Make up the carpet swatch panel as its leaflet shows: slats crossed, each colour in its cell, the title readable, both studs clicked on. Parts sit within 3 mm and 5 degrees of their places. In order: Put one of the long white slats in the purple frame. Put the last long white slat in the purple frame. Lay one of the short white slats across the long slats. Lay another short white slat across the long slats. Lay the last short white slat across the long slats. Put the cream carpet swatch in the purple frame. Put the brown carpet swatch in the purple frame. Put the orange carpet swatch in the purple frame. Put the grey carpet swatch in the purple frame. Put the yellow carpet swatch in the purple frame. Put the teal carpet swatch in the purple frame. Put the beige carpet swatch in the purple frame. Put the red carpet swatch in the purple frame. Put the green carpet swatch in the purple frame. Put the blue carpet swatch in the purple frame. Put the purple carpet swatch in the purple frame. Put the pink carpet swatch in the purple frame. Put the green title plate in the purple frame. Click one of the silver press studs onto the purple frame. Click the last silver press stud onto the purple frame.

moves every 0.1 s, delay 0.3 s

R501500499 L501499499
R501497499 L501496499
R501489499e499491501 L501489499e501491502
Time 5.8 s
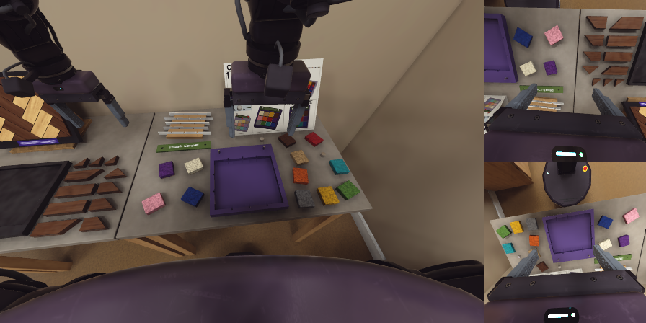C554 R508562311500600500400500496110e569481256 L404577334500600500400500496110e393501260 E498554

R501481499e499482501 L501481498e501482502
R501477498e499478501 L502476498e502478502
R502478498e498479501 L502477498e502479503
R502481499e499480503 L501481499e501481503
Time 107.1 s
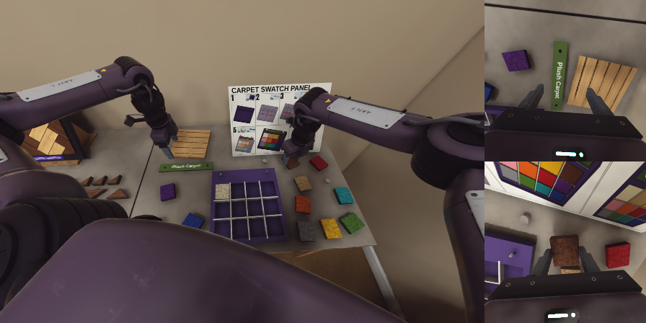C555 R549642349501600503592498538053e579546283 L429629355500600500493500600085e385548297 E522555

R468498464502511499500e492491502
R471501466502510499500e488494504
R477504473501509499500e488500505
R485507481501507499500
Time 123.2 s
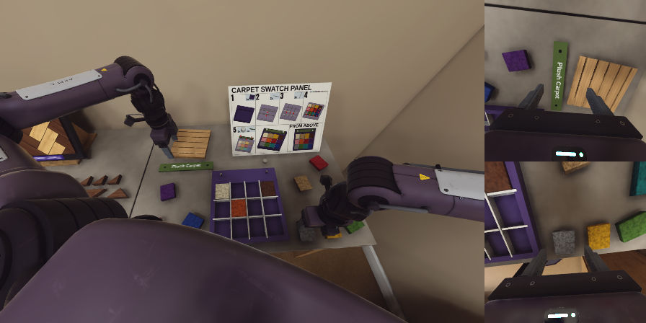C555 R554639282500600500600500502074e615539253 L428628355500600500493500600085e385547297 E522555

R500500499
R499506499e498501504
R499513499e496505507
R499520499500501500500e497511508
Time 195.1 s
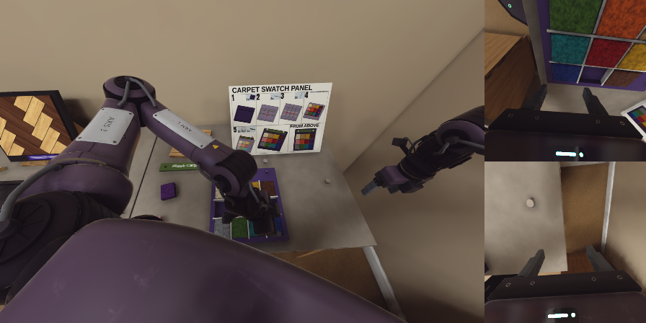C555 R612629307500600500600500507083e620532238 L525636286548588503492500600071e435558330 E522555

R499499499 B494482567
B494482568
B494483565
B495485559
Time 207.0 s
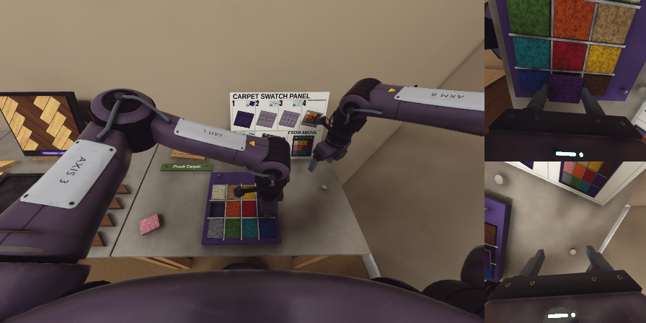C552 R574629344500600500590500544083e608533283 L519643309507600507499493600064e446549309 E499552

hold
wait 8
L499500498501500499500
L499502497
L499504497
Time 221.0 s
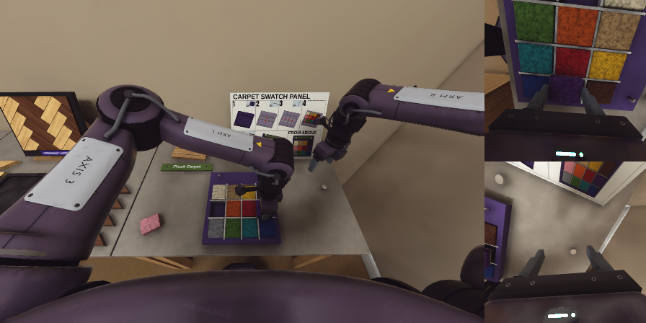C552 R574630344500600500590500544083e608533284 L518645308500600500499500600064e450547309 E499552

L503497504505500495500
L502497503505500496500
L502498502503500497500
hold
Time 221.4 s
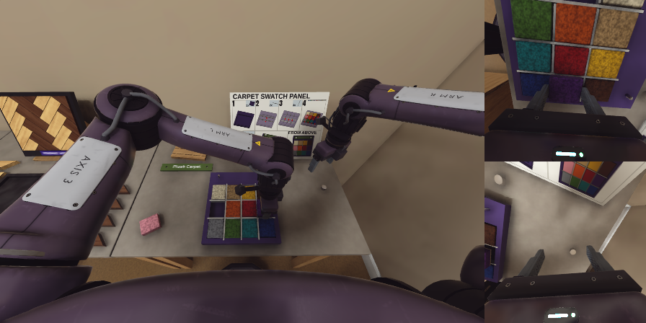C552 R574630344500600500590501544083e607533283 L518645308502600502498498600064e449547308 E499552

hold
hold
L499499499
hold
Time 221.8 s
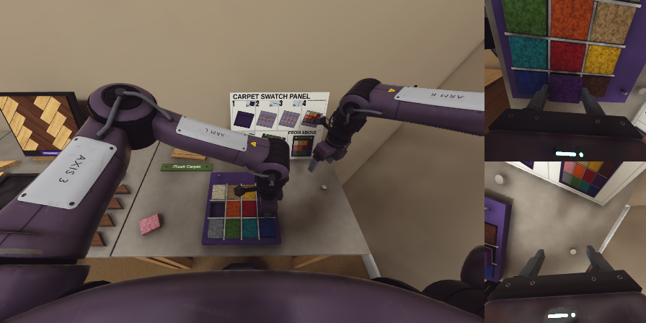C552 R574630344500600500590500544083e608533283 L519644310506600506498494600064e447546309 E499552

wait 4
L499500499501500499500
L499502499
L499504499
L499503498
L498501497
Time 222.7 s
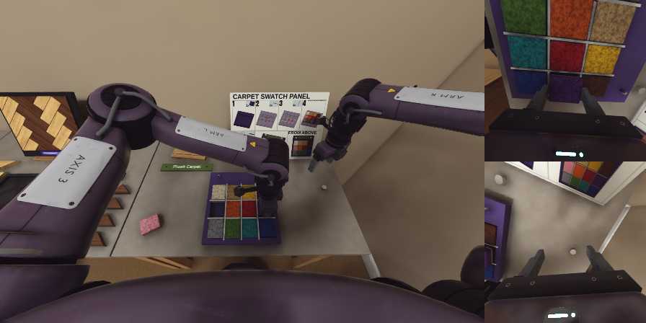C552 R574630344500600500590500544083e608533283 L519644310507599507498493600064e447546309 E499552

L497501497
L497501497
L497502498500500501500
L499503499499500502500
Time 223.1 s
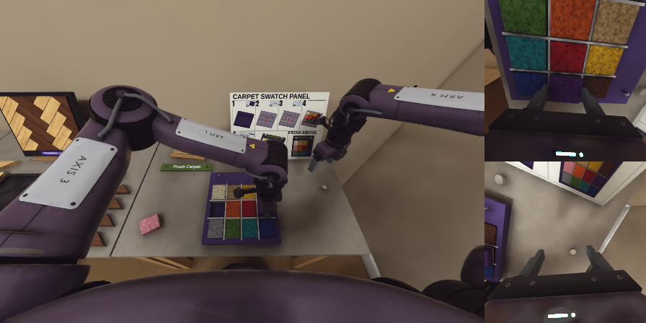C552 R574630344500600500590500544083e608533283 L519646310507599507498493600064e447547309 E499552

L499504500497501504500
L500504500496501504500
L500503500496500504500
L500501500
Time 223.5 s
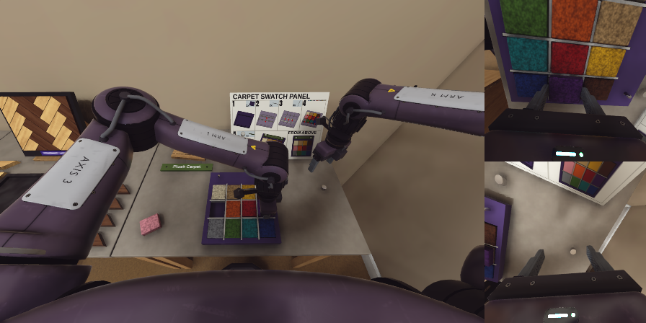C552 R574630344500600500590500544083e608533283 L519647309505600506498494600064e447548309 E499552

L499500499499500501500
hold
hold
L500499499500500500514
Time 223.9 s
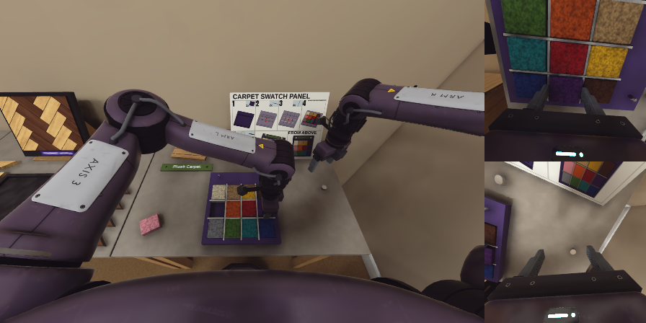C552 R574630344500600500590500544083e608533283 L519648310500600501499499600064e451549308 E499552

L500499499500500500507
hold
hold
hold
hold
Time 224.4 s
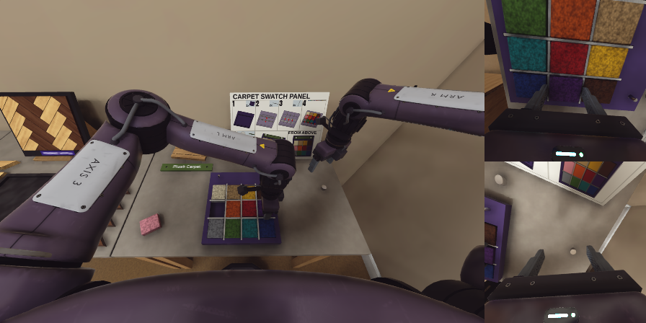C552 R574630344500600500590500544083e608533283 L519648310500600500499500600074e452549308 E499552

L499498499
L498491499e498492500
L495483499500502500500
L481479497500507500500
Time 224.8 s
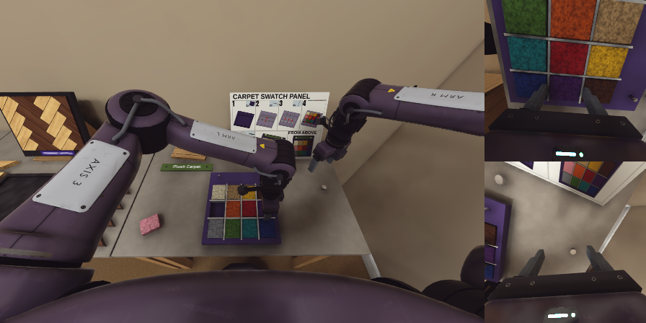C552 R574630344500600500590500544083e608533283 L519648310500600500499500600071e452549308 E499552

L464479494500512500513
L454483493500514499500
L450488493500514500500e455484495
L449492492500515500500
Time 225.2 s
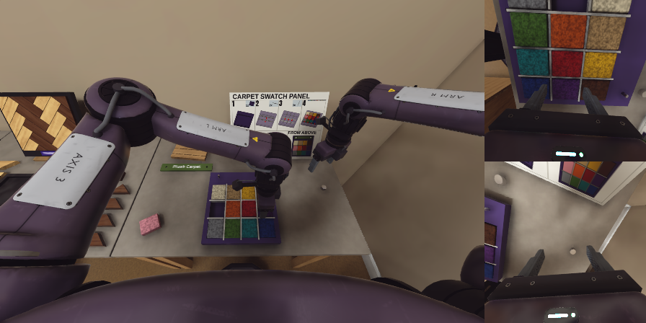C552 R574630344499600500590501544083e607533283 L513641309500600500506500600071e447544308 E499552

L449494492500515500500
L449496492500515500500
L448497492500515501500
L448497492500515501500e456492477
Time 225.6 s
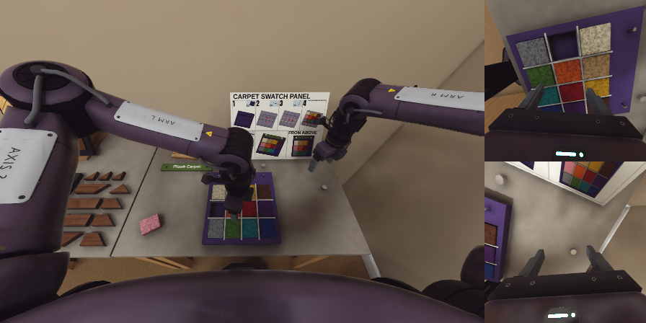C552 R574630344500600500590500544083e608533283 L492636306501600501529499596084e427537306 E499552

L448497492500515500500e455493471
L448498493500514500500
L448499493500514501500
L448499492500515501500
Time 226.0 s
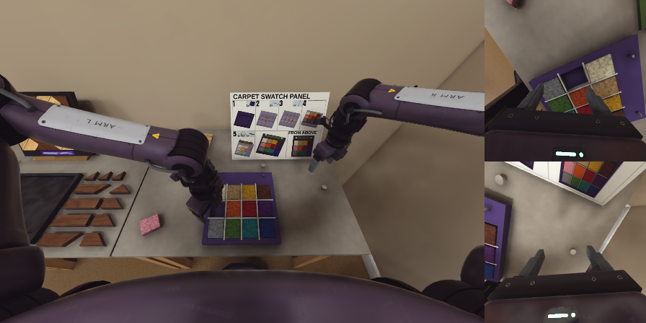C552 R574630344500600500590501544083e608533283 L469635303501600501550499586084e406534297 E499552

L448500492500515500500
L448501492500515500500e464512449
L449501492500515501500
L452501493500515501500
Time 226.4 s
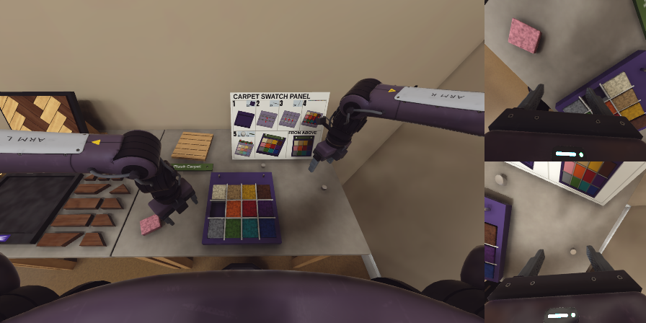C552 R574630344500600500590500544083e608533283 L446634300501600501568499573084e385535280 E499552

L454503493500514501500
L463505494500511501500
L473506496500508501500
L486507498
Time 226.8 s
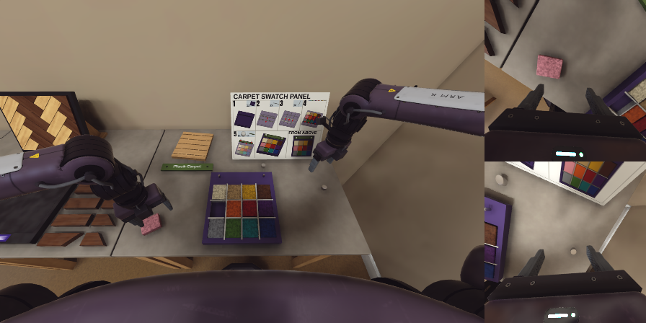C552 R574629344500600500590500544083e609533283 L425635297501600500583499555084e371543256 E499552

Re498500503 L496508499e500506499
L500507500
L500506499
L500503500501500500500
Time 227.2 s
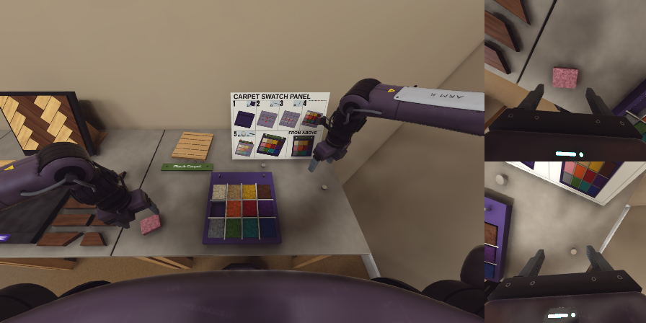C552 R575629344500600500590500544083e609533284 L415639296500600500588499547084e367551243 E499552

L500503499
hold
hold
hold
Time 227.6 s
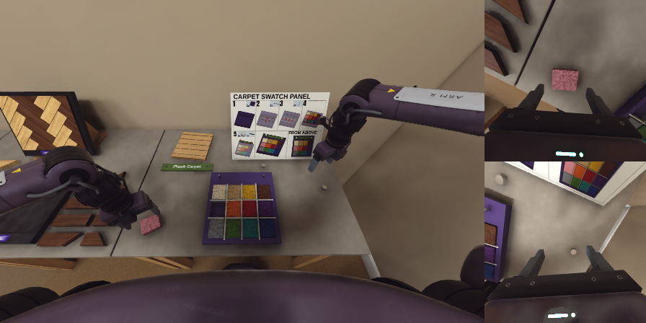C552 R574630344500600500590500544083e608533283 L415641296500600500588500547084e367552244 E499552

L501499499
L501500499
L499505500
L498512501
L499519501
L500523500
